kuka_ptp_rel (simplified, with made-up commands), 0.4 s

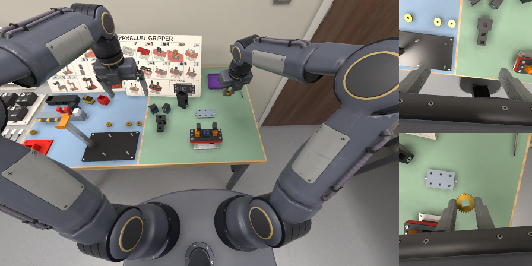R joints -11 25 1 92 -26 53 13, 536 -165 188, 27 5 -96, 18 -98 0, 28. L joints -11 20 0 81 -20 83 14, 476 212 265, 0 0 -100, 0 -100 0, 110. Torso joints 431. Base. Head -4 58. Camera 42 -7 670, 53 -4 -85, -7 -100 0

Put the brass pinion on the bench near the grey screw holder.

R: PTP_REL {A1 -0.03, A2 0.05, A3 -0.01, A4 -0.05, A5 -0.01, A6 0.02, A7 0.03}
R: GRIP(0.0)
L: PTP_REL {A1 0.05, A2 0.03, A3 -0.01, A4 -0.03, A5 0.02, A6 -0.01, A7 -0.06}
SET_base({forward 0.5, left -63.3, turn_left -1.78})
